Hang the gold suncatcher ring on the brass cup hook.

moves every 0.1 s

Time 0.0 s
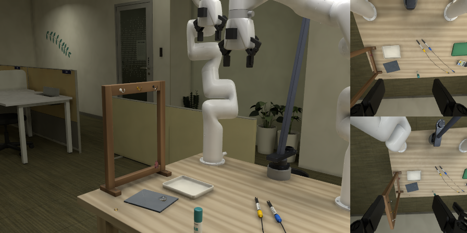C511 R532490601500600500569500427089e539500666 L551514539500600500569500428089e643497524

L500500500500500500496
L498503500500498500500
L494508499501494499493
L489516497501488499500
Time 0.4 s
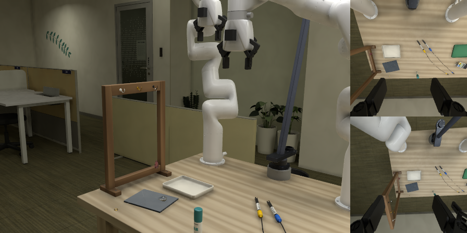C511 R532490601500600500569500427089e539500666 L550516539501600501573500431082e643497524

L484522495501484499494
L480528495502481499500
L476535493502480499495
L473540492502480499500
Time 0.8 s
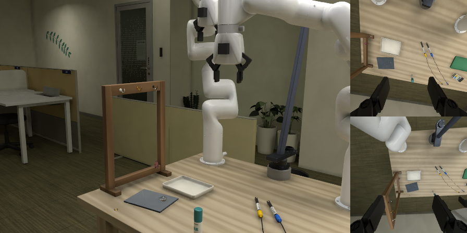C511 R532490601500600500569500427089e539500666 L543526537502600503586500450075e640498523

L472540493502480499496
L471539492502480500500
L472540492503480500496
L472539493503480501500
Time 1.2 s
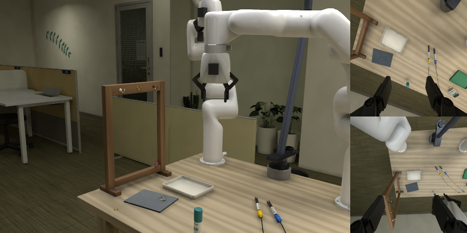C511 R532490601500600500569500427089e539500666 L530544533502600507598499479067e634499522

L472540492502480500496
L471540493502480501500
L472540492502480501496
L471539493503480501500
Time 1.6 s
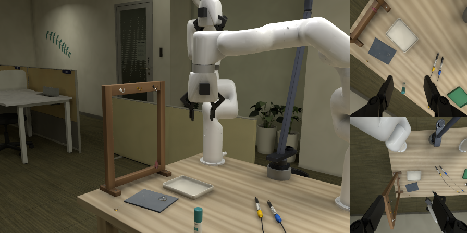C511 R532490601500600500569500427089e539500666 L519560530500600510600500507060e626502521

L471540493503481501496
L471540493502481501500
L471539493502480502495
L471540493502480502500
